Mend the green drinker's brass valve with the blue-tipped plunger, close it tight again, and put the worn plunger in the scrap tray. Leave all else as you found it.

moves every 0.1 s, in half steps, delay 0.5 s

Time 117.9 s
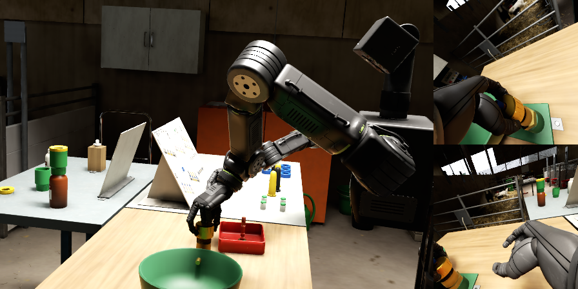C511 R509594579472557423406500534019t513517605i513562606m505537562r491534555l482533550e594560659 L502604534500600500596500530039t514486605i520435605m505435605r492464547l482465543e523508486

L501500496502624502500e529578405
L501500496502616502500
L500500498504606501500e509522479
L498500500502604502500m501511498e497548490
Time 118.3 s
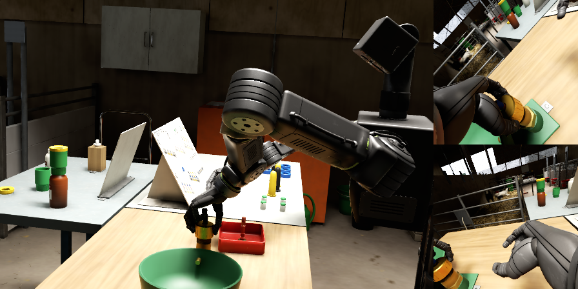C511 R509594579472557423406500534019t513517605i513562606m505537562r491534555l482533550e594559659 L503604534501600499589499455039t513486605i520434605m505434606r492464547l482465543e522524456

L500500500502608500500
L500500498502616500500
L502500500504622497500
L502500500504624497500
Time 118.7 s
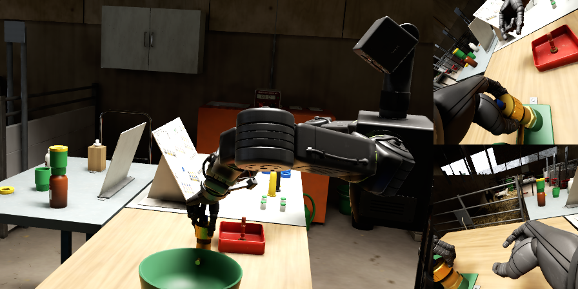C511 R509594579472557423406500534019t513517605i513562606m505537562r491534555l482533550e594559659 L503604533500600498537498407039t513485605i520433605m505433606r492464547l482465543e526533444

L504500499502626498500e458518580
L504500499502626500500e457496599
L504500501500626500500e462454618
L504500501500612500500t501490498i499506499m500506498e475416627
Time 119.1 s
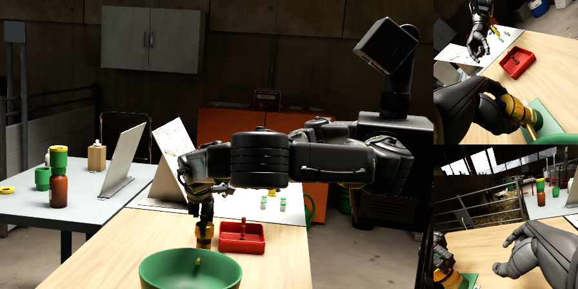C511 R509594579472557423406500534019t513517605i513562606m505537562r491534555l482533550e594560659 L502604534499600498478498402039t513485605i520433606m505433606r492464547l482465543e524541445

L504500499498586500500t501498500i500499500m500500501e492400616
L502498498498554500500t500499500i500498500m500498500e502420589
L501498496498528500500t500499500i500497500m500497500
Lt499500500i500497500m500497500
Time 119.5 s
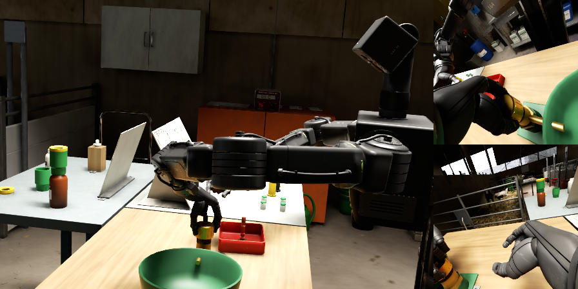C511 R509594579472557423406500534019t513517605i513562606m505537562r491534555l482533550e594559659 L502604534500600500416500446039t512485605i520434606m505433606r492464547l482465543e517545458

Lt499501500i500496500m500496500
Lt499506500i500495500m500495500r500500501l500500501
Li500498500m500498499r500501503l501502504
Lt500504500r500503504l500501503
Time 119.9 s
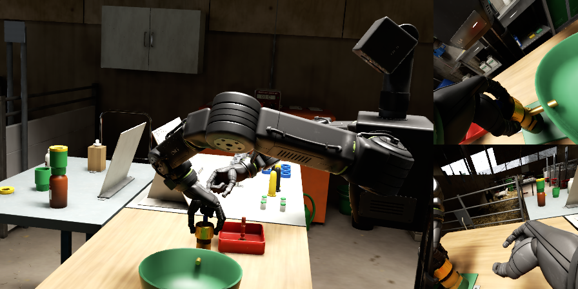C511 R509594579472557423406500534019t513517605i513562606m505537562r491534555l482533550e594559659 L502604534500600500400500493043t513488605i520433605m505432606r492464547l482465543e514529479

Lt500501500r500502505l501502503
L502500500r500500503l500501504
Lt500499500r500500503
hold
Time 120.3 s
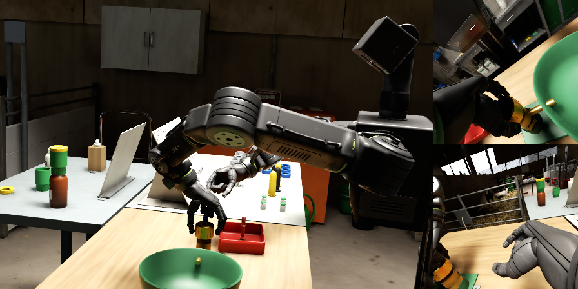C511 R509594579472557423406500534019t513517605i513562606m505537562r491534555l482533550e594559659 L502604534500600500400500495052t512493605i520428605m505428606r492464548l482466544e514529479

L502498500r500500502
hold
hold
L502502500502484500500
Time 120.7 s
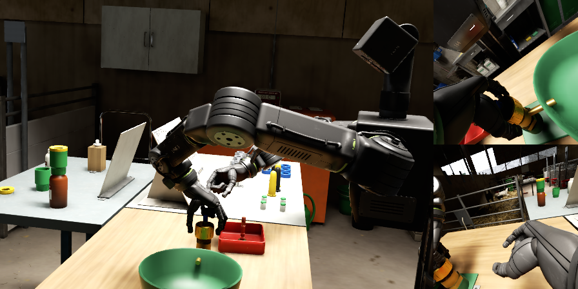C511 R509594579472557423406500534019t513517605i513562606m505537562r491534555l482533550e594559659 L502604534500600499400500495053t512494605i520428605m505428605r492466553l482467549e514529480

L502504500502464500500e499518466
L504504497500430500500e504536425
L503502495500402500500e512546395
L501500496500382500500e524550380
L499498496502376500500
L500496498502374500500e539514402
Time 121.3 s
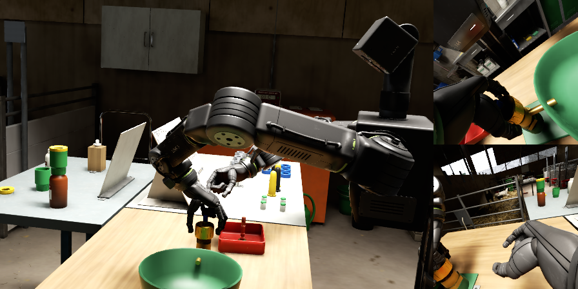C511 R509594579472557423406500534019t513517605i513562606m505537562r491534555l482533550e594559659 L503605534500600500401500489052t512493605i520428605m505428605r492466555l482467550e514530477

L502496500502376502500
R502500500 L504496501502384502500e537472443
L504496501502394502500
L504496501504404499500e519430504
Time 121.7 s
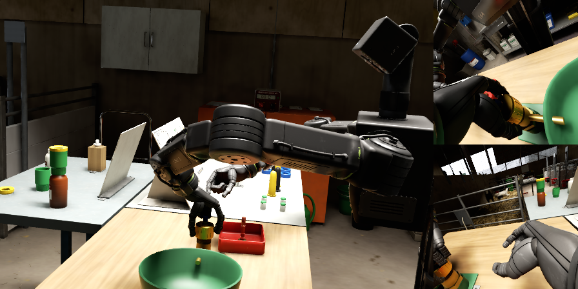C511 R509594579472557423406500534019t513517605i513562606m505537562r491534555l482533550e594559659 L503605534500600499424499435052t512493605i520428605m505428605r492466555l482467550e518537458

L506496501504414497500e511452509
L508498501502420498500e505504489
L504500501500418500500e495558478
R502498498 L498498498500400502500e486572488
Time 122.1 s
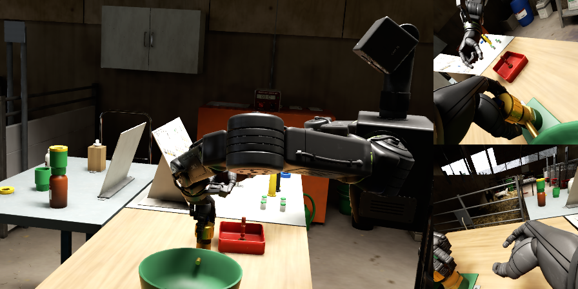C511 R509594579472557423406500534019t513517605i513562606m505537562r491534555l482533550e594560659 L502605533499600498490498401052t512493605i520428605m505428605r492466555l482467550e524532447

L494496499502384502500
L496496501503376504500e462520560
L501498504500374502500e455476597
L503498504500374502500e460436633
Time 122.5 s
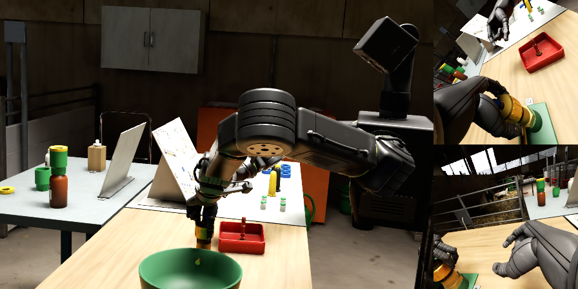C511 R509594579472557423406500534019t513517605i513562606m505537562r491534555l482533550e594560659 L503605534501600499542498409052t512493605i520428605m505428605r492466555l482467550e526530446

L502498502498374502500e475410655
L500498498496374503500e494400666
L499496496496374501500e516402663
L501496496496372501500e531416655
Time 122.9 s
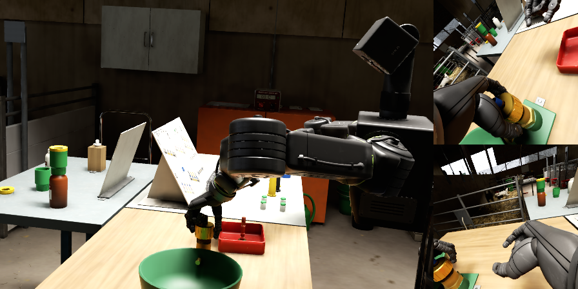C511 R509594579472557423406500534019t513517605i513562606m505537562r491534555l482533550e594559659 L503605534501600500591499458052t512493605i520428605m505428605r492466555l482467550e520535454

L502496498498372500500e537438638
L500496500498372500500e534464614
L500496500498382500500t500498500i500504500m500504500e522488584
L500496500500408500500t500496500i500505500m500505500
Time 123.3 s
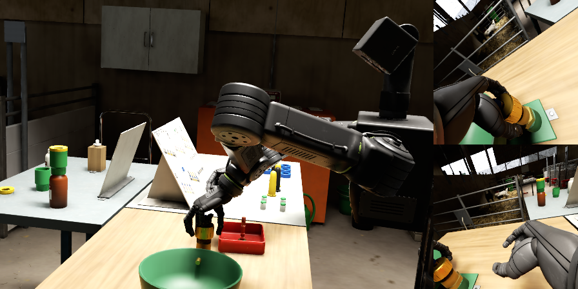C511 R509594579472557423406500534019t513517605i513562606m505537562r491534555l482533550e594560659 L503605534501600501597499524052t512493605i520428605m505428605r492466555l482467550e517524474

L500496500500438500500i500505500m500505500e502508526
L502498498500468500500t500496500i500505500m500505500
Lt500497500i499500500m500505500
L502500498500500500500t500496500i500499500m501500500
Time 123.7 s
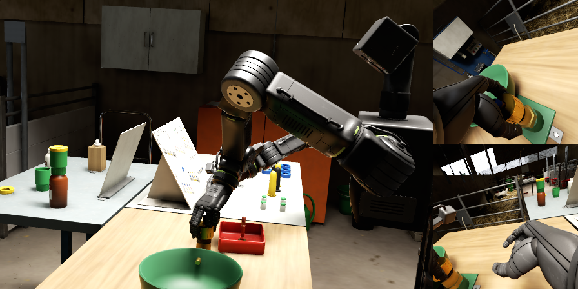C511 R509594579472557423406500534019t513517605i513562606m505537562r491534555l482533550e594560659 L503605534500600500552500586052t512493605i520428605m505428605r492466555l482467550e522511498

L502500500500508500500t501491499i499506499m500504499
L502500500500522500500t502476495i499513498m499511497r500500498l501499498
L502498498500542500500t503464488i498520496m499518494
L502498498500574500500t503464487i498520495m500519493r500500497
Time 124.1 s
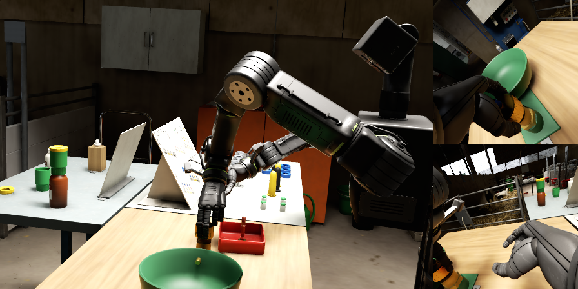C511 R509594579472557423406500534019t513517605i513562606m505537562r491534555l482533550e594559659 L502605534500600500509500600043t513489605i520433605m505434605r492466555l482467550e524512505

L502498498500602500500t503463486i498522495m500520493l500500498
L502498498500618500500r500500498e501480447
L502498498500624500500r500500498l500500498e487498417
L500498498502624500500t502463486r500500498
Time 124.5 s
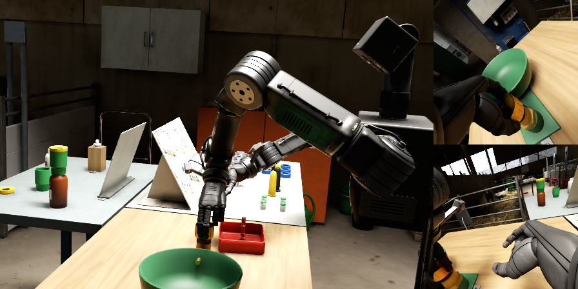C511 R509594579472557423406500534019t513517605i513562606m505537562r491534555l482533550e594559659 L503605534500600500516500599039t513486605i520434605m505435605r492466554l482467548e524511505

L502498500502624500500e481524377
L504498499502624500500r500500498l500499498e477556348
L504498499502624502500e482588325
L504498499502624502500e498604323
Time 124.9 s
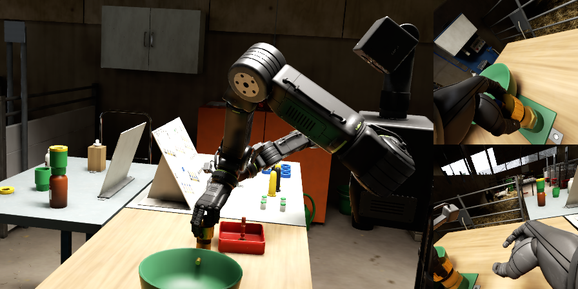C511 R509594579472557423406500534019t513517605i513562606m505537562r491534555l482533550e594560659 L503605534500600499571500571038t514486605i519434605m505436605r492466551l482467546e524507496

L504498499502624502500r499499499l500499499e517606340
L504498497500624502500e529596369
L504498497500622500500e529568405
L504498497502612500500
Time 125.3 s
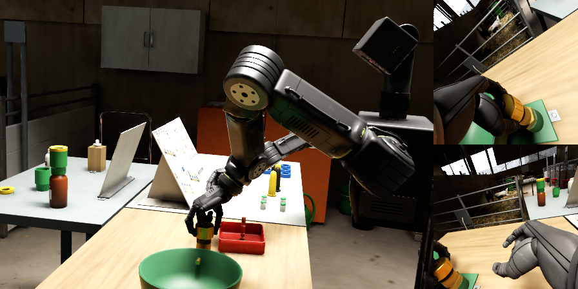C511 R509594579472557423406500534019t513517605i513562606m505537562r491534555l482533550e594559659 L502605534501600499600499501038t512486605i519435605m504436605r492466549l482466544e521515471

L502498498504602499500r500499499e509512481
L500498498502598500500e497536492
L500498498502602500500
L502496498502608498500
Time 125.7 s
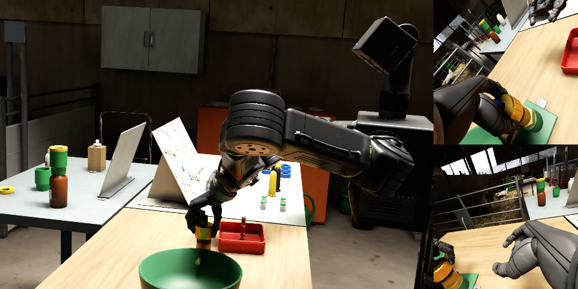C511 R509594579472557423406500534019t513517605i513562606m505537562r491534555l482533550e594560659 L503605534500600499578499438038t512485604i520435605m504435605r491465548l482465543e523529451

L502496500501616496500
L502498500501622496500
L504496499502624498500e457520583
L504496499500624498500
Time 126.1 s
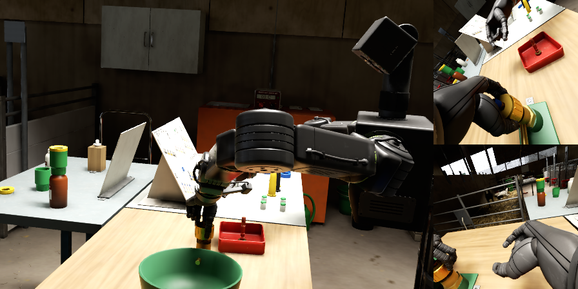C511 R509594579472557423406500534019t513517605i513562606m505537562r491534555l482533550e594560659 L502605534499600498522499402038t512485604i520434606m504435605r491465547l482465543e526534444

L504498499500626498500e461472612
L506498501500616498500t502477494i499514497m501513496e471426627
L504496499500590500500t501496500i500502500m500502500e488402617
L502496498498558500500t500499500i500498500m500498500e500418591
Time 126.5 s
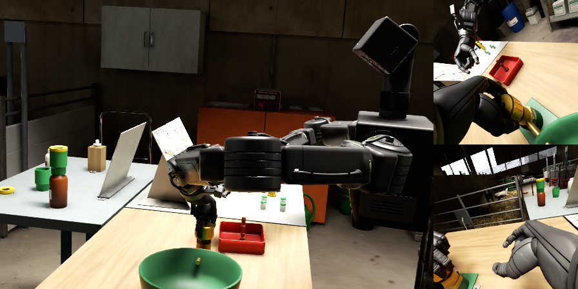C511 R509594579472557423406500534019t513517605i513562606m505537562r491534555l482533550e594560659 L502605534499600500445499417038t512485604i520434606m504435605r491464547l482465543e519545453

Lt500499500i500497500m500497500
Lt500500499i500497500m500497500
L502498498500502502500t500501499i500497500m500497500
Lt500507499i500493500m500493500r500500501l500501502
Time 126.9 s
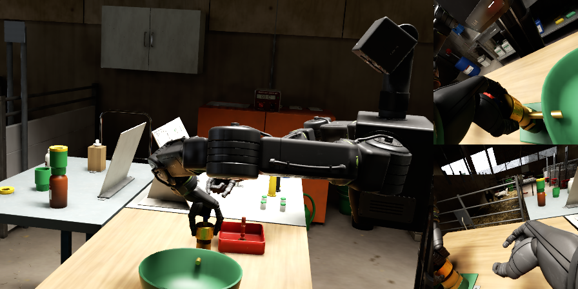C511 R509594579472557423406500534019t513517605i513562606m505537562r491534555l482533550e594559659 L503605534500600501405500469038t511486604i520435605m504436605r491464547l482465543e514540468

Lt500507500i500495500m500495500r500501503
L502498500500500500500t501503501i500498500m501498500r500503504l501502504
L502500500500490500500i500501500r500501505l500501503
L502502500500476500500t500498500l500500503
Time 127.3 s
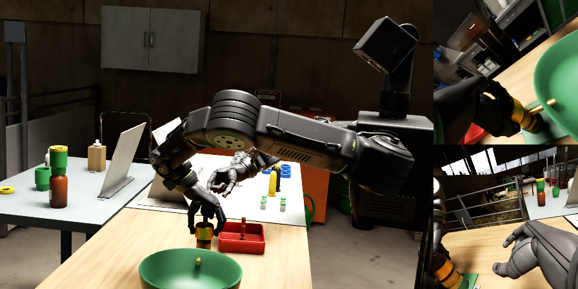C511 R509594579472557423406500534019t513517605i513562606m505537562r491534555l482533550e594559659 L503605534500600500400500494044t512489604i520432606m504433605r491464547l482465543e514530479

L502502498500446500500r500499503l500500502e503520449
L502500498500412500500t500499500r500500502e510540408
L501500496500388500500r500500502l500500501e518556382
L501498496502378500500
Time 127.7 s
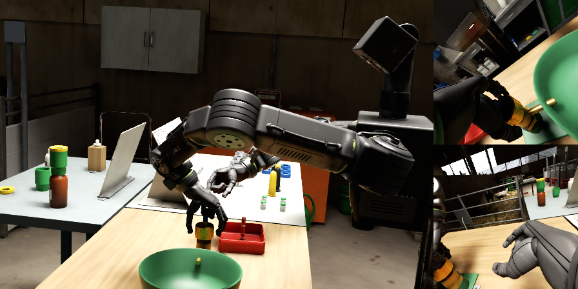C511 R509594579472557423406500534019t513517605i513562606m505537562r491534555l482533550e594559659 L503605534500600500400500494055t512495604i520427606m505428605r492467551l482467546e514530479

L502498498502374500500
L502496500502374500500l501500501e541496414
L502496502504380499500e537490432
L502496502504390501500
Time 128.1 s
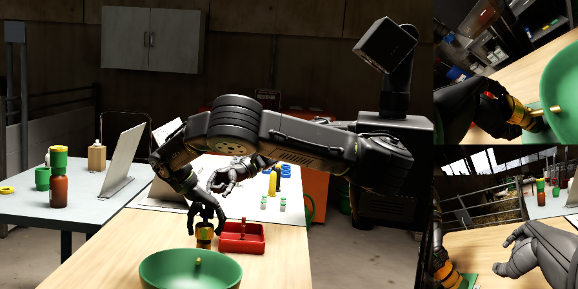C511 R509594579472557423406500534019t513517605i513562606m505537562r491534555l482533550e594559659 L503605534499600499410499457052t512493604i520428606m505428605r492466554l482467549e516535465

L502498502504400501500l500501500e521440493
L506498501502410500500e514450500
L508496501502414498500
L504496501502414498500
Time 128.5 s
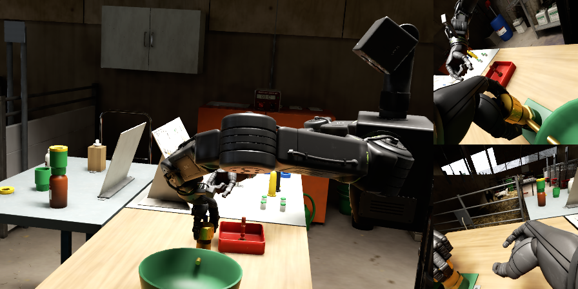C511 R509594579472557423406500534019t513517605i513562606m505537562r491534555l482533550e594559659 L502606533500600498466498406052t513493605i520428606m505428605r492466555l482466550e523535449

L500498500502400500500
L498498500502386502500
L498496500503376504500
L498496502501374504500e457504583
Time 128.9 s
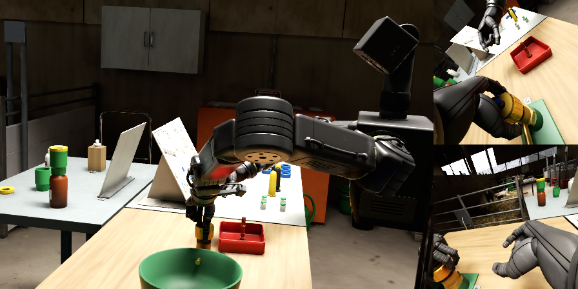C511 R509594579472557423406500534019t513517605i513562606m505537562r491534555l482533550e594559659 L503606534500600499526499404052t513493605i520428606m505428605r492466556l482467550e526528447

L501498504500374502500e458464621
L502500502498374500500e472426649
L502498500498374500500e492408663
L502498498496374501500e512408664
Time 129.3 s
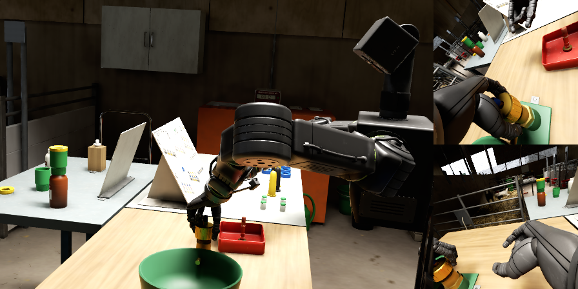C511 R509594579472557423406500534019t513517605i513562606m505537562r491534555l482533550e594559659 L503606533501600499578498438052t513493605i520428606m505428605r492466556l482467550e522533450

L502496498496374501500e528418658
L500496498496372501500e533440641
L500496498498372500500e532466615
L500496500498378500500t500498500i500502500m500503500e527484593
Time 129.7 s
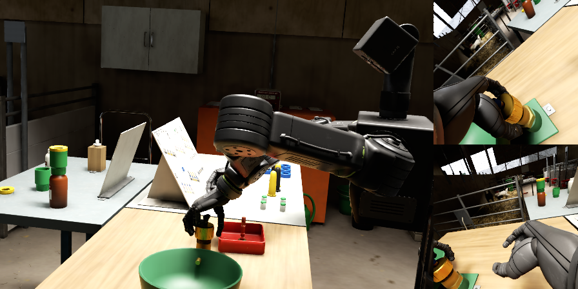C511 R509594579472557423406500534019t513517605i513562606m505537562r491534555l482533550e594559659 L503606534501600501600499501052t513493605i520428606m505428605r492466556l482467550e517528466

L502496502500402500500t500495500i500504500m500505500
L502496502500432500500i500504500m500505500
L502498498500464500500t500496500i500505500m500505500
Lt500496500i500505500m500505500
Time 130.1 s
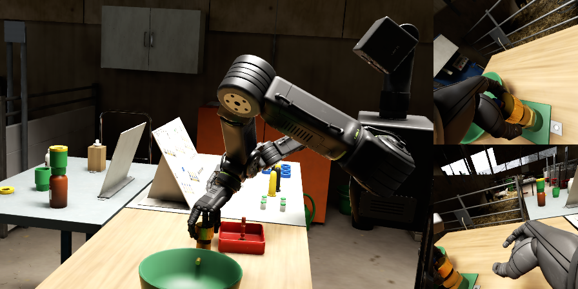C511 R509594579472557423406500534019t513517605i513562606m505537562r491534555l482533550e594559659 L503606534500600500571499571052t513493605i520428606m505428605r492466556l482467550e521513493

Lt500501500i500505500m500499500
L502500500500504500500t501494499i500503499m500503499
L502500500500518500500t502478496i499509498m500510497r500500498l500499499e505494505
L502500500500536500500t503465490i498516497m499517495l501500498
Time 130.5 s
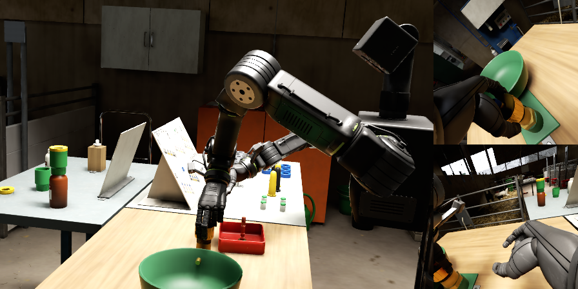C511 R509594579472557423406500534019t513517605i513562606m505537562r491534555l482533550e594559659 L503605534500600500515500599045t513489605i520431606m505432605r492466556l482467550e524512504

L502498498500568500500t504463487i498519496m499518494r500500497l501500498
L502498498500598500500t504462486i498521495m500520494l501500498
L502500498500616500500t503463486r500500498l501500498e501480451
L502498498500622500500r500500498l500500498e487498421
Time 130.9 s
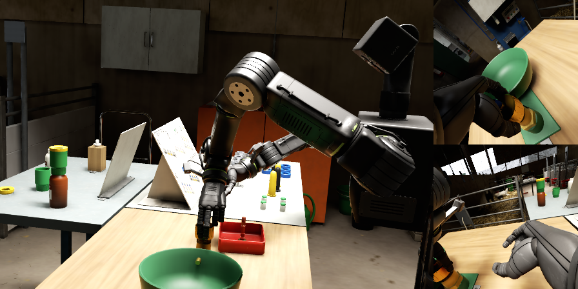C511 R509594579472557423406500534019t513517605i513562606m505537562r491534555l482533550e594559659 L503605534500600500510500600041t512488604i520434605m505434605r492466555l482467550e524512505

L500498498500624500500i498522495r500500498l500500498
L500498498502624500500e482518385
L502498500502626500500i498521495r500500498l500499498e478546356
L504500501502624500500e479580329
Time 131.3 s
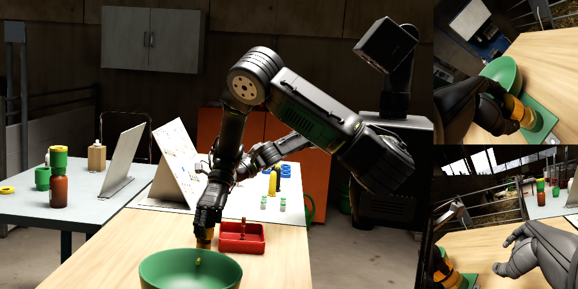C511 R509594579472557423406500534019t513517605i513562606m505537562r491534555l482533550e594559659 L503605534500600500544500590038t513486604i520435605m504435605r492466553l482467547e525509504

L504498499502624502500e494600323
L504498499502624502500m499520493r500499498l500499499e514604333
L504498499502624502500e527596359
L504498497500622500500e529576401
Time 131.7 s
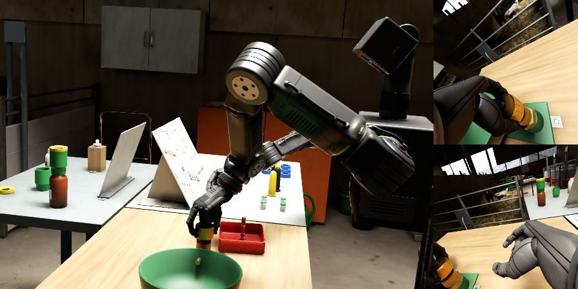C511 R509594579472557423406500534019t513517605i513562606m505537562r491534555l482533550e594559659 L502605534501600499597500524038t512486604i520435605m505436605r492466550l482467545e522510481

L504498497502614500500
L502498500502602500500e509510481
L500498500502596500500t506464486i498522494r500499499e499530490
L500498500502598500500
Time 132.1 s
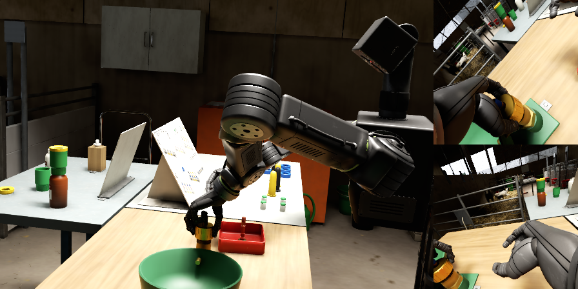C511 R509594579472557423406500534019t513517605i513562606m505537562r491534555l482533550e594559659 L502605534501600499590499457038t511486604i520435605m505435605r492466549l482466544e522523458

L502498500502604498500
L504498499502614498500
L504498499502620498500
L504498499501624496500e458530576
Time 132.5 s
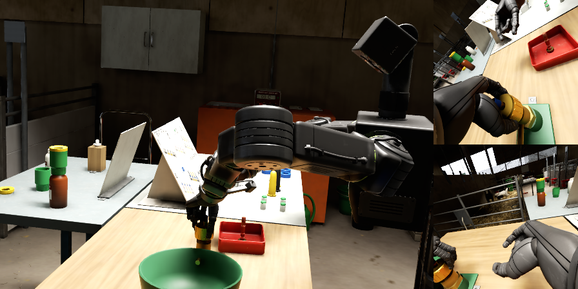C511 R509594579472557423406500534019t513517605i513562606m505537562r491534555l482533550e594559659 L502606534499600498533499406038t511485604i520435606m504435605r492465547l482465543e526533445

L506498499499626496500
L506498499500626498500t503464486r499499500e458488609
L506498499500622498500t502472492i498517497m501516495r500499500e468438623
L506496499498598500500t501490499i500505500m500505499r501500500e482408622
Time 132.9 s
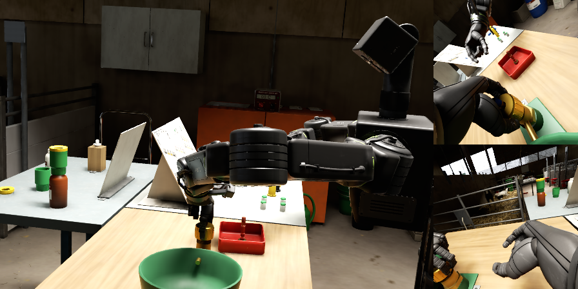C511 R509594579472557423406500534019t513517605i513562606m505537562r491534555l482533550e594559659 L502606534498600499468499405038t513485604i520434605m504435605r492465547l482465543e522543449

L504496497498568500500t501499500i500498500m500499500r500501500e496414602
L502496498498536500500t501499500i500497500m500498500
Lt500499499i500497500m500497500e502476532
Lt500500499i500497500m500497500
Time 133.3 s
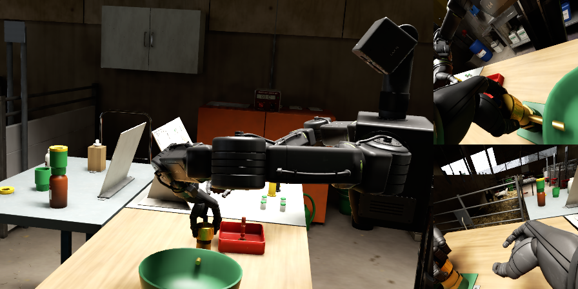C511 R509594579472557423406500534019t513517605i513562606m505537562r491534555l482533550e594560659 L502606534499600500415500447038t512486604i520435605m504435605r492464547l482465543e516545461

Lt500504500i500494500m500494500r500500501l500500501
Lt500507500i500494500m500494500r500502502l500501503
Lt500505500i500497500m501497500r500501505
L502500498500494500500t500501500i500501500r500501503l501501504
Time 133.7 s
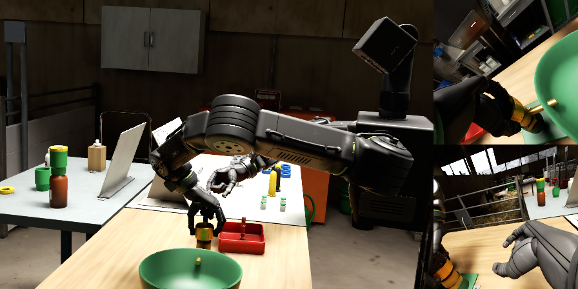C511 R509594579472557423406500534019t513517605i513562606m505537562r491534555l482533550e594559659 L503605534500600500400500492042t513489605i520433605m504435605r492465547l482465543e514531478

L502500498500480500500r500500502
L502502498500456500500r500499503l500501503e501516462
L502502498500422502500t500499500l500501502e507534418
L502500498500396500500r500500503e515552389
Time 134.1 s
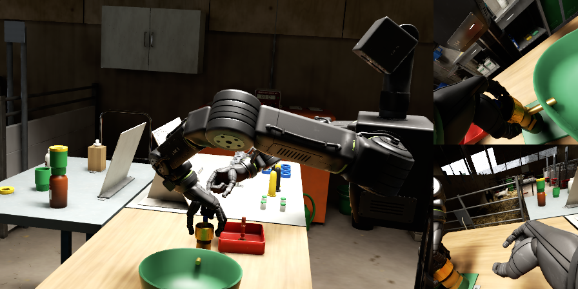C511 R509594579472557423406500534019t513517605i513562606m505537562r491534555l482533550e594559659 L503605534500600500400500494054t513494604i520427606m504428605r492466549l482466545e514530479

L501498496502380500500e526554379
L501498496502376500500l500500501
L502498498502374500500
L502496500502378500500e539482430
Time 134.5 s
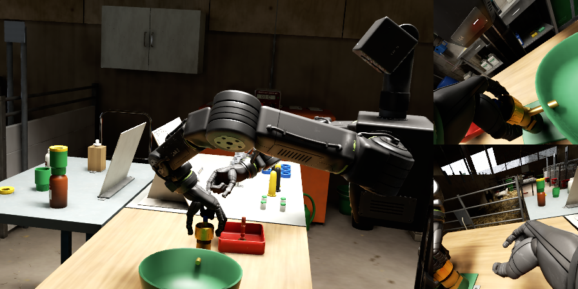C511 R509594579472557423406500534019t513517605i513562606m505537562r491534555l482533550e594559659 L503606534500600500402500482053t513494604i520428606m505428605r492466552l482467548e514530476

L502496502502388500500e532476451
L502496502504400501500
L504498501502408500500e515458492
L508498501502412500500e509490491
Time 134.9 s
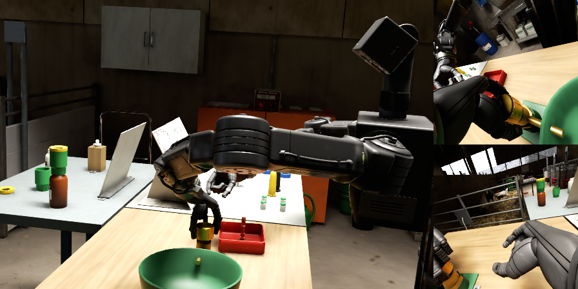C511 R509594579472557423406500534019t513517605i513562606m505537562r491534555l482533550e594559659 L502606533499600499443499418053t513494604i520428606m505428605r492466555l482468550e520537453

L506498501502414500500e504530481
L502496502502404502500
L498496500502388502500
L496496503502378502500
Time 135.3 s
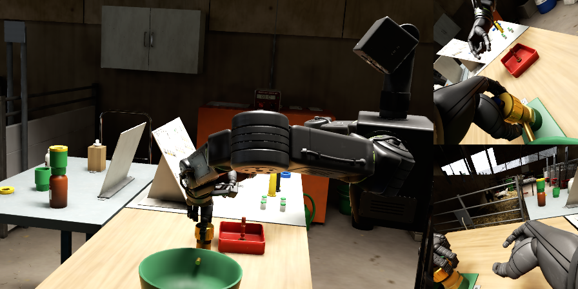C511 R509594579472557423406500534019t513517605i513562606m505537562r491534555l482533550e594559659 L502606533499600499508499400053t513493604i520428606m505428605r492466555l482468550e525530447

L498496502502374502500e457496585
L501498504500374502500e455452617
L500498502498374502500e465418646
L500498500496374503500e484400664
